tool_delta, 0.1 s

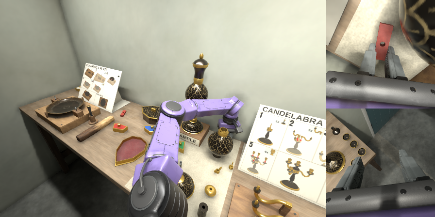R 522 247 -285, 67 71 22, 31 0 -95, 70. L 333 556 577, 3 100 -7, -99 4 13, 22. Base. Head 83 31. Camera 573, 0 52 85, 100 0 0

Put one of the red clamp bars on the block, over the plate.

R500500500 L504492477500500493478 B500500500
